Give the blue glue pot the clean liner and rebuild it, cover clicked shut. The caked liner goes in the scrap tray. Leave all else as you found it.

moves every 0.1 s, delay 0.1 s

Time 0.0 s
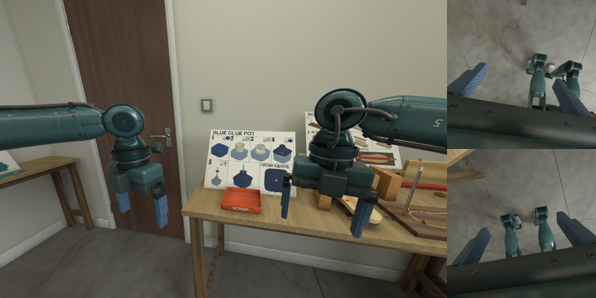C515 R549555314500600501592500461110e602513262 L456559324500600500592500461110e391512286 E523516

hold
R500499500 L500499500
R500495500e500495500 L500495500e500495500
R500490500e500490500 L500490500e500490500
R500485500e500484500 L500485500e500485500
R500481500e500481500 L500482500e500481500
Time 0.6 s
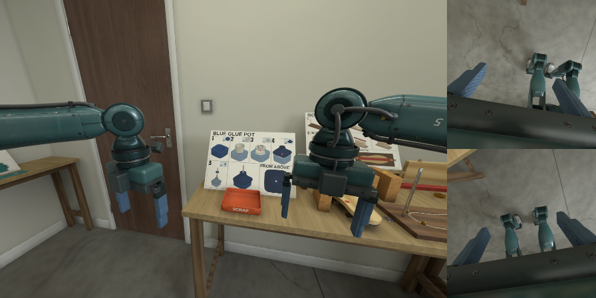C515 R549555314500600501592500461110e602512262 L456559324500600500592500461110e391511286 E523516

R500477500e500478500 L500477500e500478500
R500473500e499476500 L500473500e501476499
R500474500e499477500 L500474500e501476499
R500477500e500478500 L500477500e500478499
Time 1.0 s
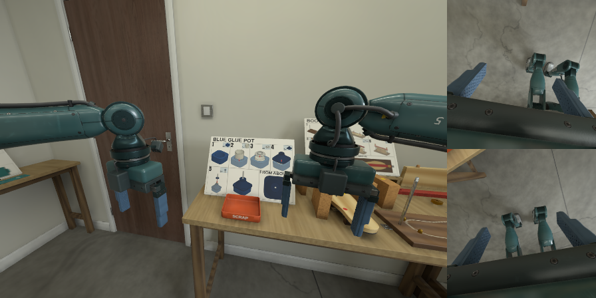C515 R549554314500600501592500461110e602512262 L456558324500600500592500461110e391512286 E523515

R500479500e500479500 L500479500e500478500
R500479500e500479500 L500479500e500479500
R500480500e500479500 L500480500e500479500
R500479500e500478500 L500478500e500479500
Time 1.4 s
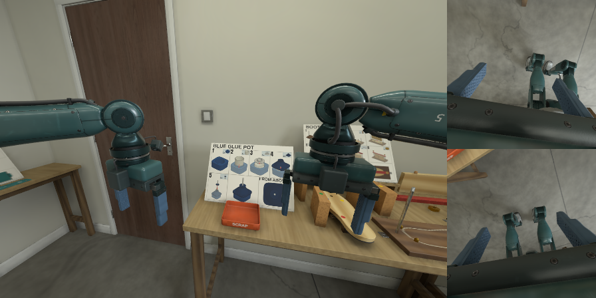C515 R549553314500600501592500461110e602511262 L456557324500600500592500461110e392510286 E523516

R500480500e500479500 L500479500e500479500
R500478500e500479500 L500478500e500479500
R500479500e500479500 L500479500e500479500
R500480500e500479500 L500480500e500479500
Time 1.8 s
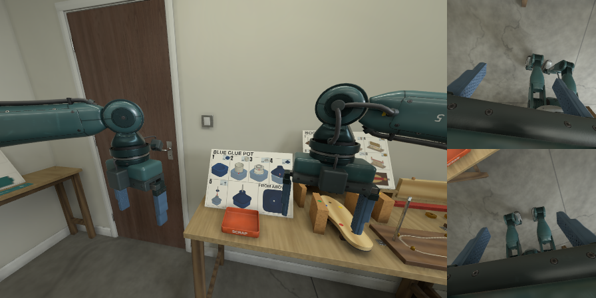C515 R549553314500600501592500461110e602512262 L456557324500600500592500461110e392511286 E523515

R500479500e500479500 L500480500e500479500
R500479500e500479500 L500480500e500479500
R500478500e500479500 L500478500e500479500
R500479500e500479500 L500478500e500479500
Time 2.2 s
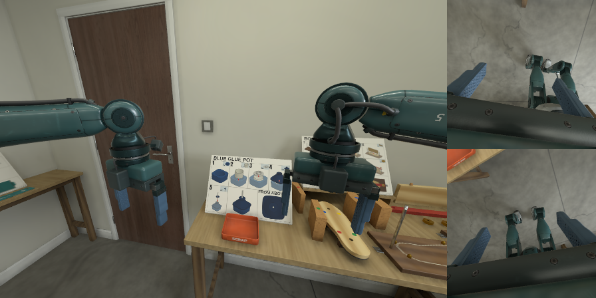C515 R549553314500600501592500461110e602512262 L456557324500600500592500461110e391511286 E523516

R500478500e500479500 L500478500e500479500
R500480500e500479500 L500480500e500479500
R500481500e500480500 L500481500e500480501
R500480500e500480500 L500480500e500479500
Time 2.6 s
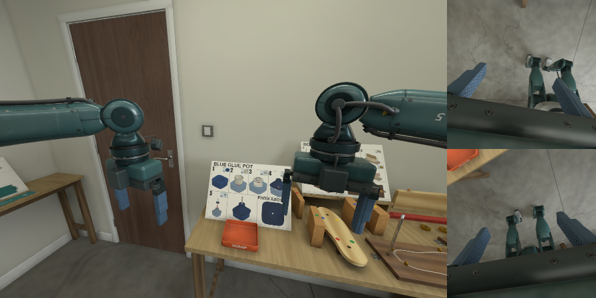C515 R549553314500600501592500461110e602512262 L456557323501600500592500461110e392511286 E523516

R500479500e500480500 L500479500e500479500
R500479500e500479500 L500480500e500479500
R500480500e500479500 L500480500e500480501
R500483500e501480500 L500483500e499481501
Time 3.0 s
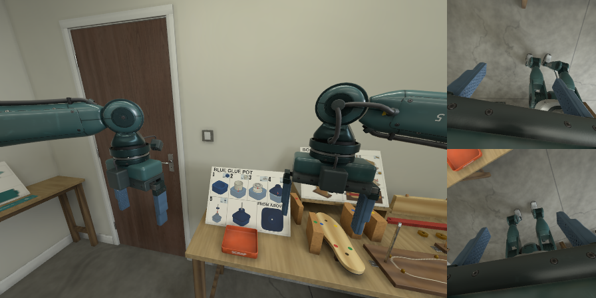C515 R549553314500600501592500461110e602512262 L456557324500600500592500461110e391511286 E523516

R500487500e502483501 L500486500e499483501
R500491500e501489500 L500491500e499488501
hold
hold
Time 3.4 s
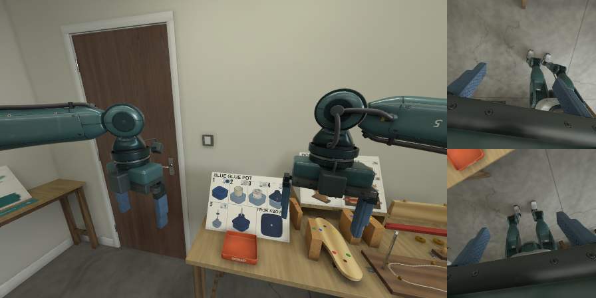C515 R549555314500600501592500461110e602513262 L456559324500600500592500461110e391512286 E523515

hold
hold
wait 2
L500501501
L500503503500500499500
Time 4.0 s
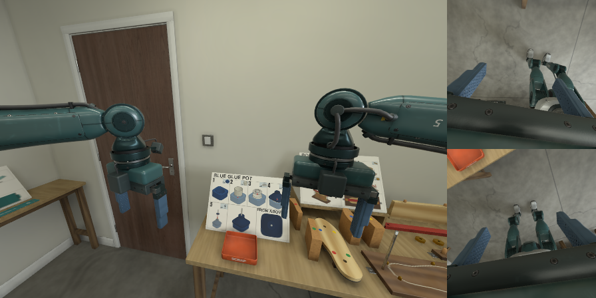C515 R549555314500600501592500461110e602513262 L456559324500600500592500461110e391512286 E523515

L499507507501501498500
L498512511502501497500
L497517514502501496500
L497521516502501495500
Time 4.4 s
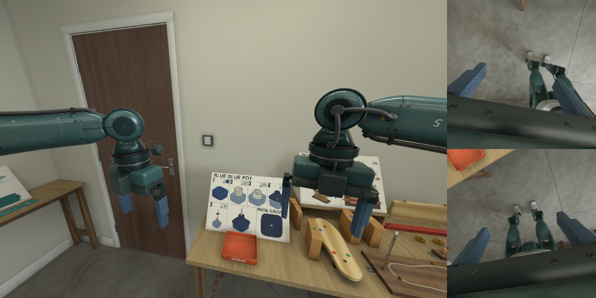C515 R549555314500600501592500461110e602513262 L456562326503600502592498460110e390515287 E523515

L497525519503502494500
L497530521504502493500e489537507
L498536521504503493500e489542507
L499541521504503493500
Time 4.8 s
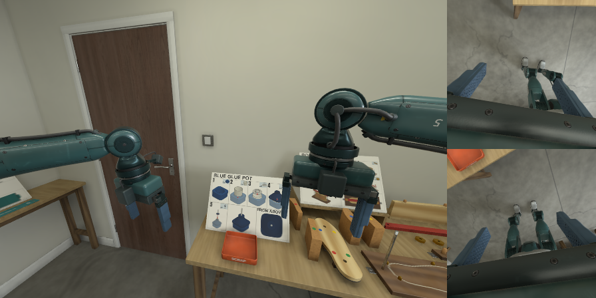C515 R549555314500600501592500461110e602513262 L455572334511599505590492458110e386526289 E523516

L501545520505503493500
L503550518506504493500
L506553514506504493500
L510557511507505492500e500560495
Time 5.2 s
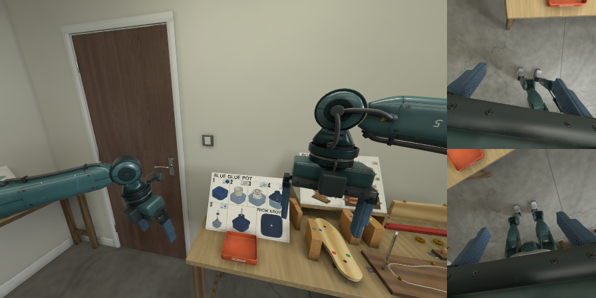C515 R549555314500600501592500461110e602513262 L455594343523597511587485452110e383550291 E523516

L515558507507505492500e504564492
L520558502507506493500e507563488
L525557497508507493500e511558485
L530555491509507493500e514557481
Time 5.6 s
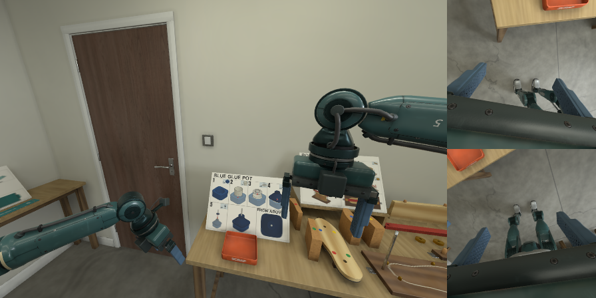C515 R549555314500600501592500461110e602513262 L459616346533593517582481445110e384570288 E523516

L535553486509507493500e518556477
L539547483509508493500e522553475
L543541479510508493500e525548472
L547535476510508492500e528545470
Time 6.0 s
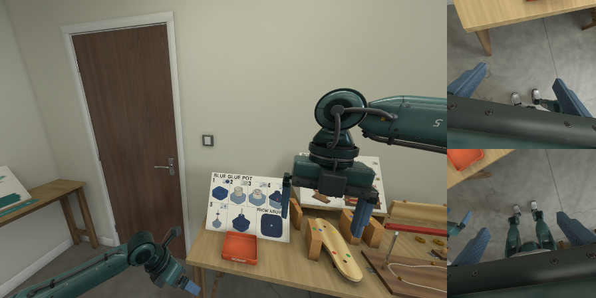C515 R549555314500600501592500461110e602513262 L475640340545586525572481433110e395598276 E523515

L550526474511507492500e530540469
L551519473511507493500e531536469
L551512473511507493500e532531470
L549506475511506493500e532526470
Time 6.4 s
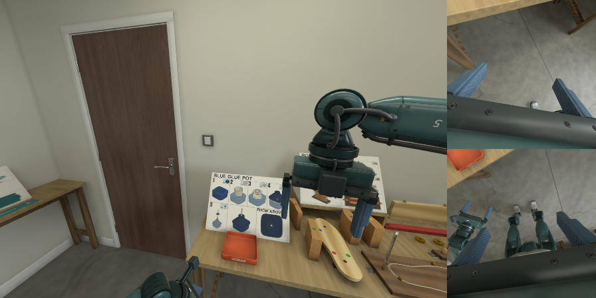C515 R549555314500600501592500461110e602513262 L493651331555577531564485424110e404610267 E523516

L548500476511505493500e532522471
L544494478510504493500e530517473
L541491480510504493500e528514476
L536489483509503494500e525511479
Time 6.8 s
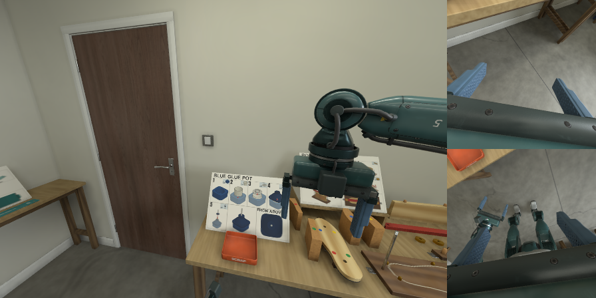C515 R549555314500600501592500461110e602513262 L515651320566565538556492417110e421621253 E523516

L531488485508503495500e523508481
L527487487507502496500
L521489490506501496500
L516491493504501497500
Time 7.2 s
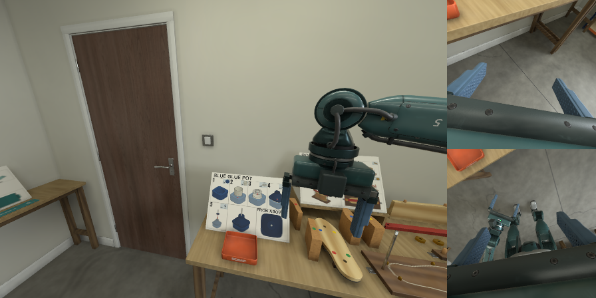C515 R549555314500600501592500461110e602513262 L527647314571557542552498415110e428623247 E523516

L510494496502501498500
L505497498
L501499499501500500500
hold
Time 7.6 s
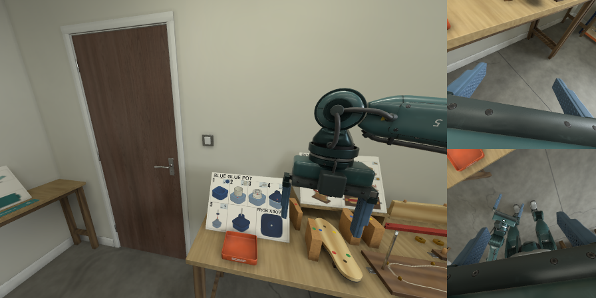C515 R549555314500600501592500461110e602513262 L531645312573553543551500414110e431624245 E523516

hold
hold
hold
B502502502
B504506505
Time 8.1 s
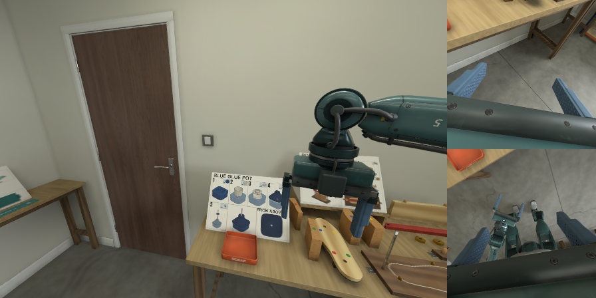C515 R549555314500600501592500461110e602513262 L531645312573553544551500414110e431624245 E523516

B506510508
B507513511
B509515514
B511518516
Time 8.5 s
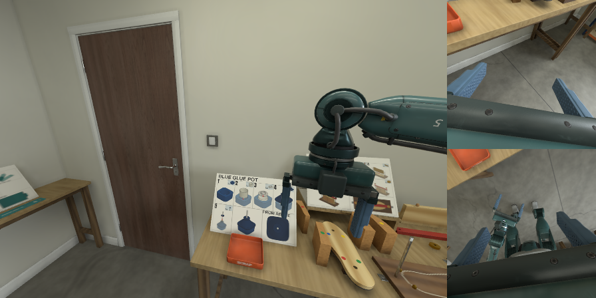C515 R549555314500600501592500461110e603513261 L531645312573553544551500414110e432624244 E523516

B513522519
B515525521
B516527524
B518529526
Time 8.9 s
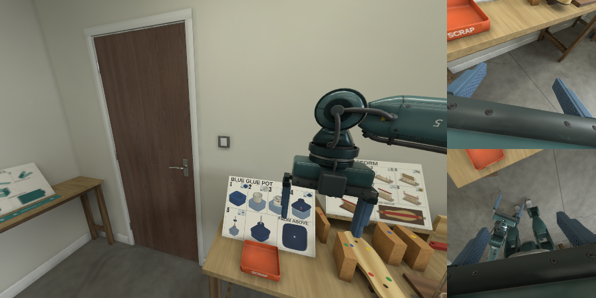C515 R549555314500600501592500461110e602513262 L531645312573553544551500414110e431624245 E523515

B519532528
B520534529
B521536530
B522538532
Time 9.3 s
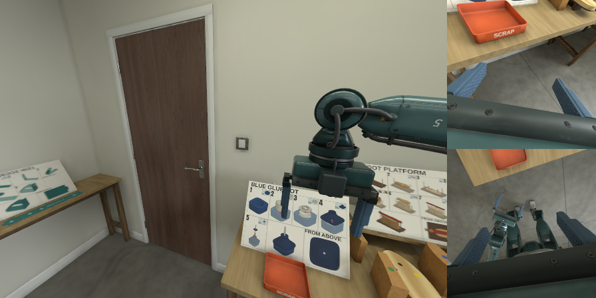C515 R549555314500600501592500461110e604513259 L531645312573553544551500414110e432624244 E523516

B523539534
B523540535
B524541535
B524542536
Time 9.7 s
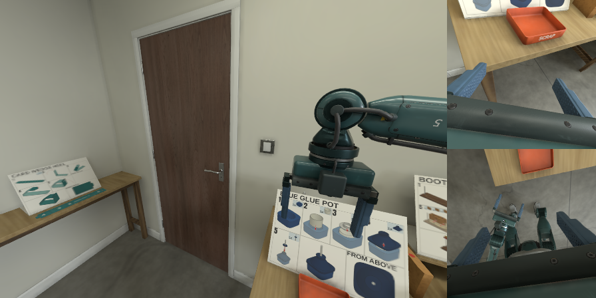C515 R549555314500600500592500461110e604513259 L531645312573553544551500414110e433624243 E523516

B525542536
B524542536
B524542536
B524542536
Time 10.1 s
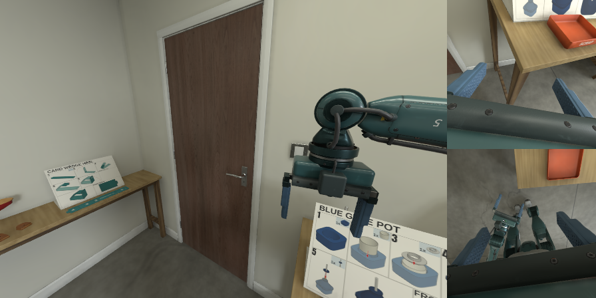C515 R549555314500600501592500461110e604513259 L531645312573553544551500414110e432624243 E523516

B524541536
B524540535
B523538533
B522537532
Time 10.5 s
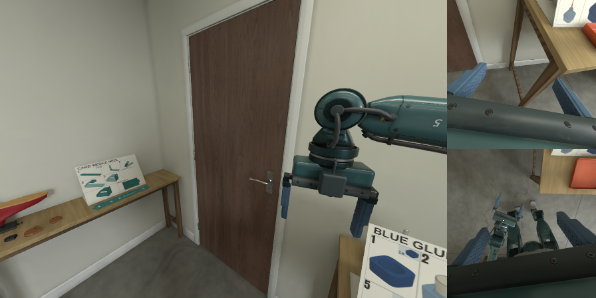C515 R549555314500600500592500461110e604513259 L531645312573553544551500414110e432624243 E523516

B520536531
B519534529
B518531527
B518529525
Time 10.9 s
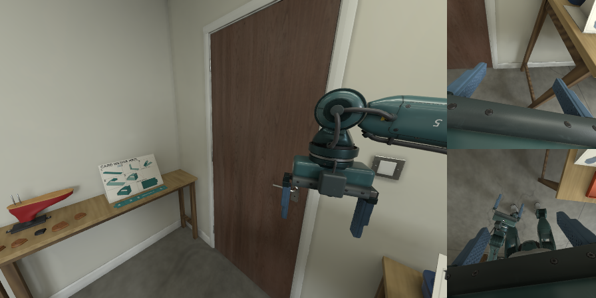C515 R549555314500600500592500461110e604513259 L532645312573553543551500414110e432624244 E523516

B516527523
B515524521
B512520518
L501500499 B511518516
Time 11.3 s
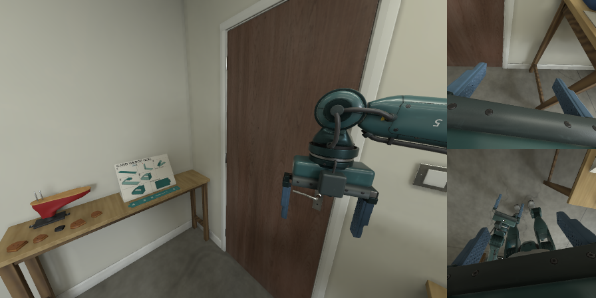C515 R549555314500600500592500461110e603513260 L532645312573553543551500414110e432624244 E523516

B509515513
B507512510
B505508507
B503505505
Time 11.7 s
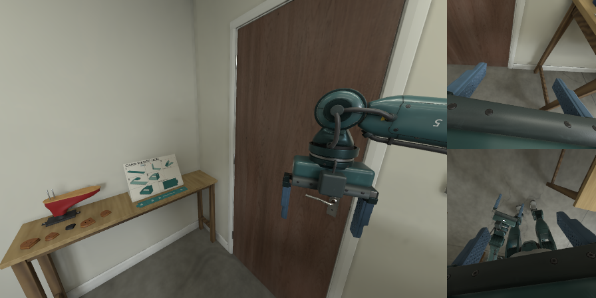C515 R549555314500600500592500461110e603513261 L532645312573553543551500414110e432624244 E523516

hold
hold
hold
E497502
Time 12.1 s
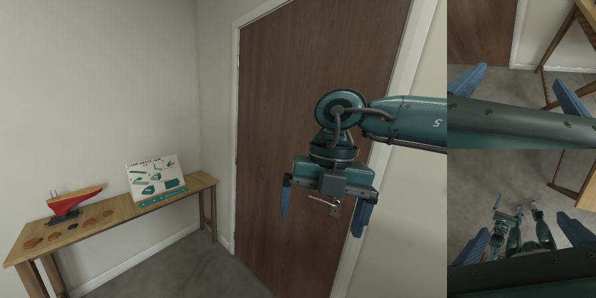C515 R549555314500600501592500461110e602513262 L531645312573553544551500414110e431624245 E523516

E480512
E451530
E416551
E387569
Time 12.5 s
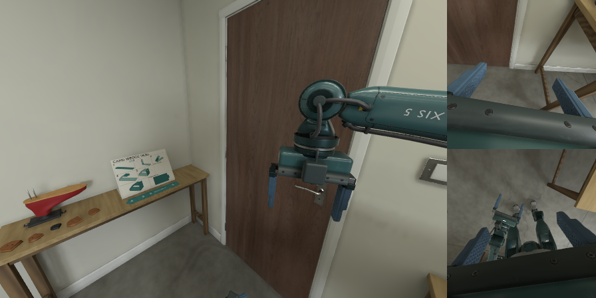C519 R539553318500600501596500471110e598511273 L522643315568553551560500420110e430622237 E517519

E369579
E367580
E382571
E411554
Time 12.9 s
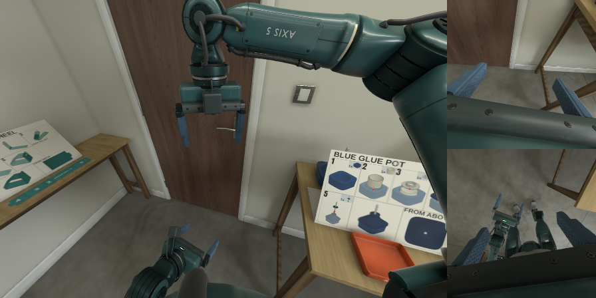C537 R490547326500600500597500522110e563505316 L477637315533553578592500461110e435616201 E487537

E447532
hold
hold
hold
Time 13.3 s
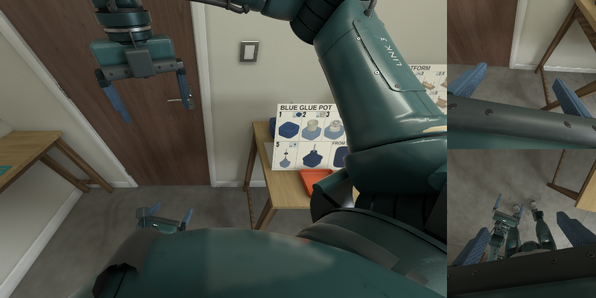C546 R467544322499600500589500545110e541502330 L457634307513553584599500484110e444613187 E473546

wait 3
B501500499
B504502495
B510505487
B518509478
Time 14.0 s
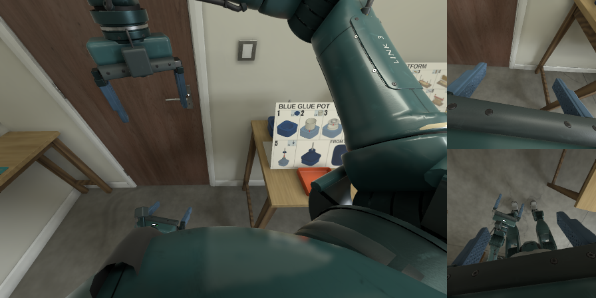C546 R466544322499600500589500545110e540502330 L457634307513553584599500484110e444613187 E473546

B526511470
B532514462
B538516454
B543519447
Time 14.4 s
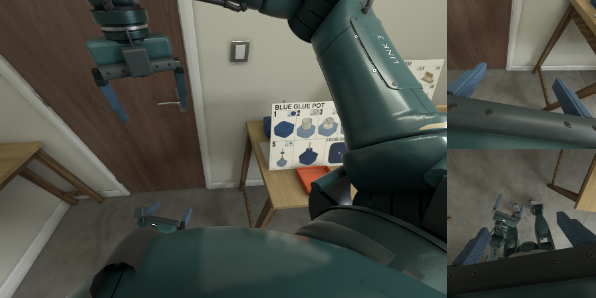C546 R467544322499600500589500545110e540502330 L457634307513553584599500484110e444613187 E473546

B549520441
B555522434
B559524429
B562525426
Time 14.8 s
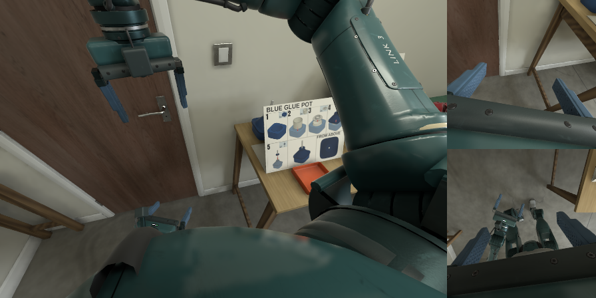C546 R467544322499600501589500545110e540502330 L457634308513553584599500484110e444613187 E473546

B565526422
B567526419
B569527417
B570527416
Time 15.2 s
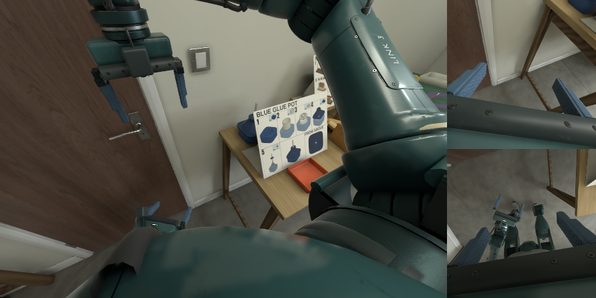C546 R467544322499600500589500545110e541502330 L457634307513553584599500484110e444613187 E473546

B570527416
B570527417
B568526419
B565525422
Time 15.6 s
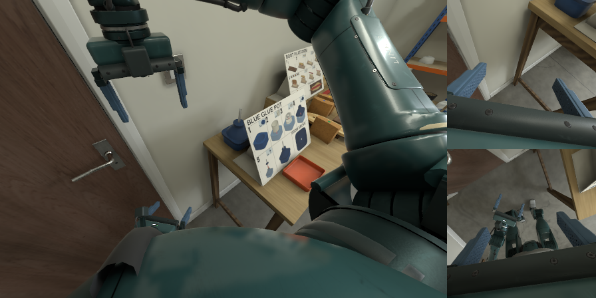C546 R467544322499600500589500545110e541502330 L457634307513553584599500484110e444613187 E473546

B562524425
B559524429
B555523434
B549521441
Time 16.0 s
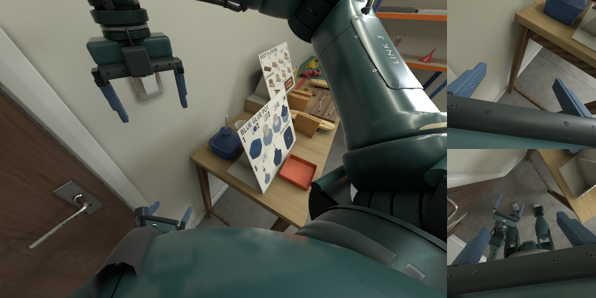C546 R467544322499600500589500545110e540502330 L457634307513553584599500484110e444613187 E473546

B544518447
B538516453
B532514460
B525511469
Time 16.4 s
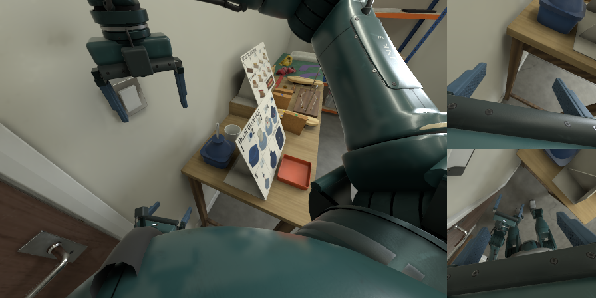C546 R467544322499600500589500545110e541502330 L457634307513553584599500484110e442613189 E473546

B518508477
B512506486
B505503494
hold
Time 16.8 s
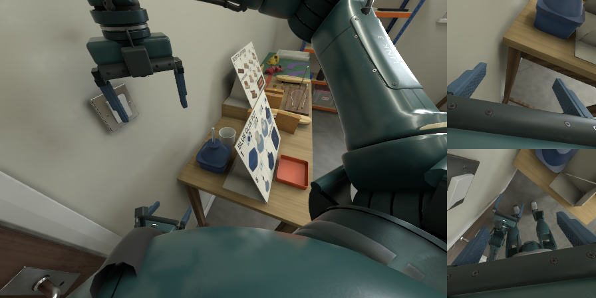C546 R467544322499600500589500545110e540502329 L457634307513553584599500484110e444613187 E473546

hold
hold
hold
hold
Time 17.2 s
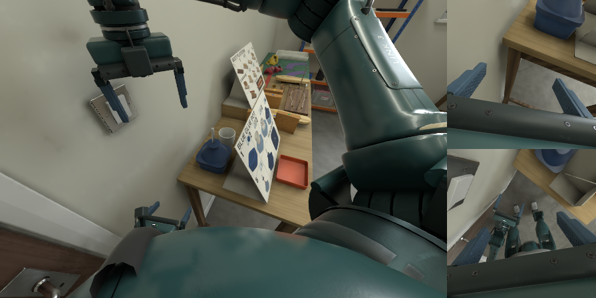C546 R467544322499600500589500545110e540502330 L457634307513553584599500484110e444613187 E473546

hold
hold
R501504503502502500460
R503509507505504500460
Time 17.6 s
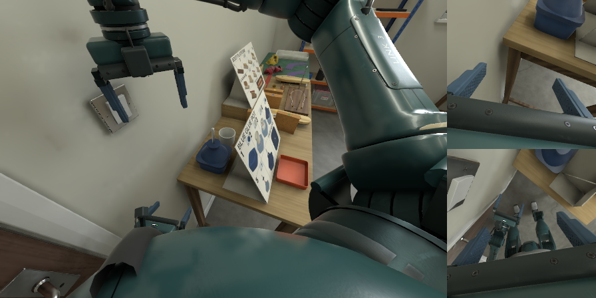C546 R467544322499600501589500545109e540502330 L457634307513553584599500484110e444613187 E473546

R505515512510507500460
R506520515513509499460
R507523517515511499500
R508524518515511500500
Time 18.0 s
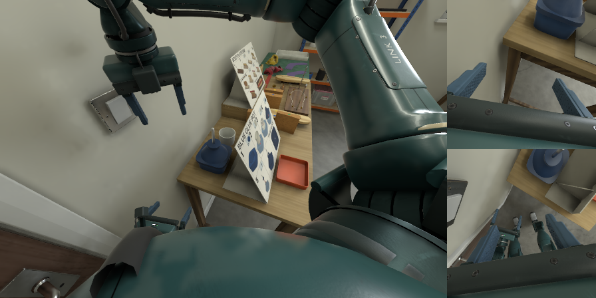C546 R469552328502598518594492533068e542502330 L457634307513553584599500484110e444613187 E473546

R508525519515511500500
R509525519516512500500
R508524518516512499500
R508523518516511499500
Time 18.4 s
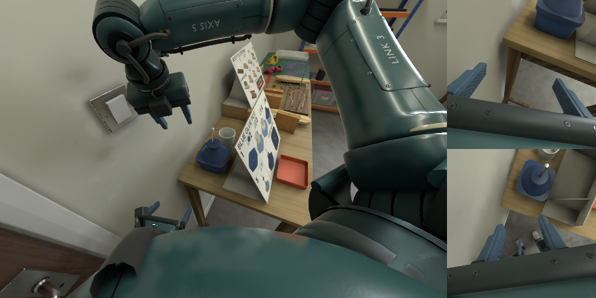C546 R472561335506593537598487516055e542502330 L457634307513553584599500484110e444613187 E473546

R508524518515511500500e489500498
R509524518516512500500
R509523518516512500500
R509523517515511499500
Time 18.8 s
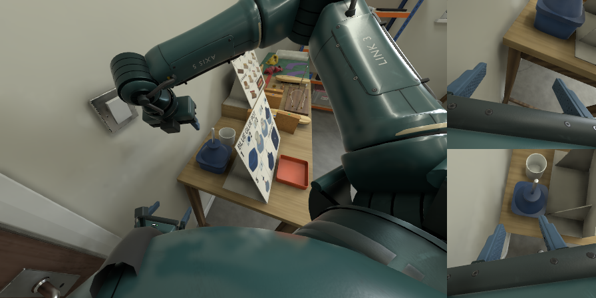C546 R476571343514582555599485496055e538502329 L457634307513553584599500484110e444613187 E473546

R509523517515511499500
R510523517516512499500
R510523517516512500500
R509523516516511500500
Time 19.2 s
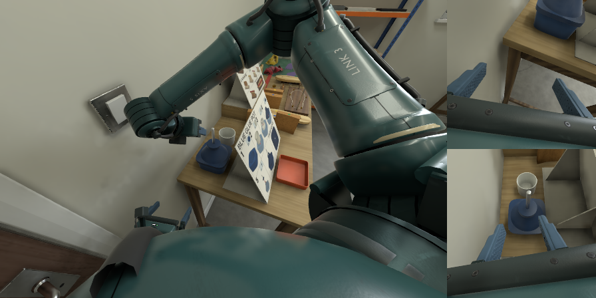C546 R480581350526568568596487476055e530507330 L457634307513553584599500484110e444613187 E473546

R509522516516511499500
R509521516515511499500
R509521515515511500500
R508520513514510500500
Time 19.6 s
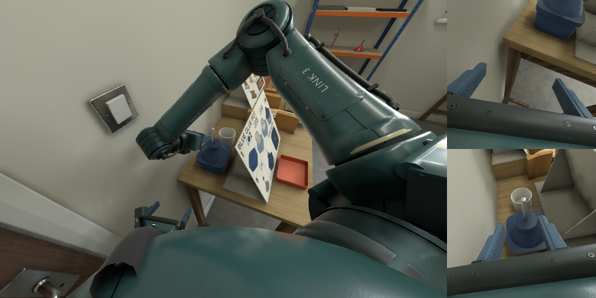C546 R483590357538552577591494459055e521515329 L457634307513553584599500484110e444613187 E473546

R507515510511507499500
R504510507507505499500
R502505503
hold
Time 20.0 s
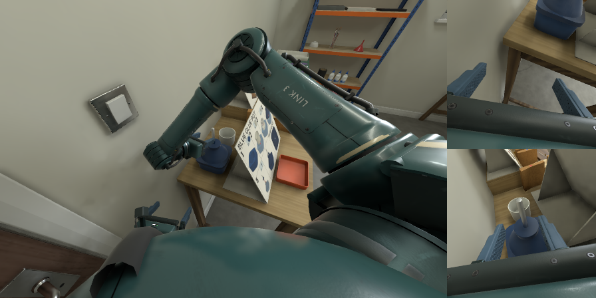C546 R486596361547540579586500449055e514523329 L457634307513553584599500484110e444613187 E473546

hold
hold
R503502505500500500485
R507506511
R511510518
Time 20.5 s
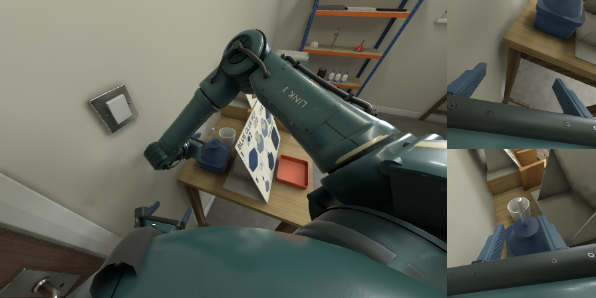C546 R486596361546540579586500449051e515523329 L457634307513553584599500484110e444613187 E473546

R514512522
R515512524
R515512523e517513510
R511510518e518515510
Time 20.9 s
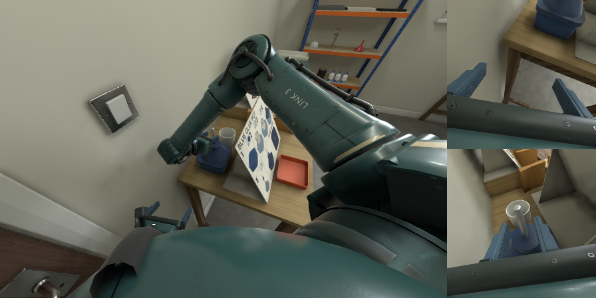C546 R492601370547540579586500449040e519526331 L457634307513553584599500484110e444613187 E473546

R508507513e511510506
R504503506e504503502
Re501498500
R500500500
